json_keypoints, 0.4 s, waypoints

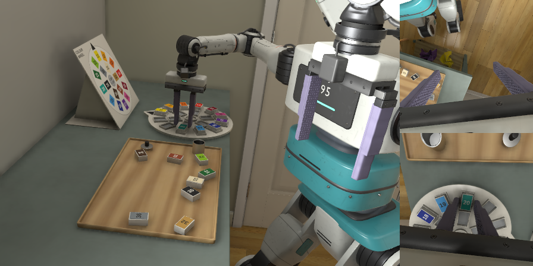R 293 -458 48, 0 0 -100, 81 -59 0, 37. L 319 222 285, 0 0 -100, 0 100 0, 128. Base. Camera 760 633 551, -40 -82 -41, -91 40 8
{"right": {"points": [293.2, -458.5, 168.4, 270.1, -441.5, 48.4, 316.1, -475.1, 48.4]}, "left": {"points": [319.2, 222.6, 405.2, 319.2, 296.3, 285.1, 319.4, 148.3, 285.4]}, "base": [0.0, 0.0, 0.000]}

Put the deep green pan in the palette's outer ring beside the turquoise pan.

{"right": {"points": [299.9, -412.2, 188.7, 272.2, -405.9, 68.7, 327.8, -418.2, 68.7]}, "left": {"points": [319.6, 222.5, 405.4, 319.6, 296.2, 285.2, 319.7, 148.2, 285.6]}, "base": [-0.1, 0.0, 0.000]}
